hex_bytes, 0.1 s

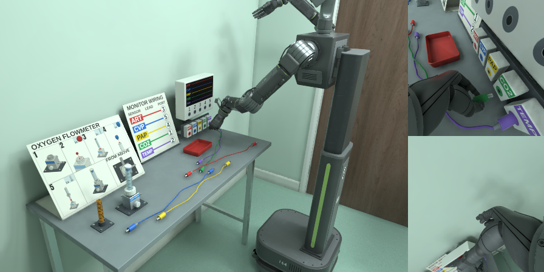R 327 25 1950, -78 34 -53, -40 40 83, 81, tips 13 -10 103, 18 89 104, 3 90 105, -11 90 102, -24 88 86. L 56 688 1715, -23 76 60, 53 -42 74, 4, tips 12 -27 104, 13 -52 105, 5 -37 53, -8 -35 48, -18 -34 43. Base. Camera 736, 1 40 92, 100 -1 0

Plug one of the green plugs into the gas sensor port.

8008008008008008000008008008008008008008008008008008008008008008008047F97FA800800800FFF800800800800800800800800800800800800800800800800800800
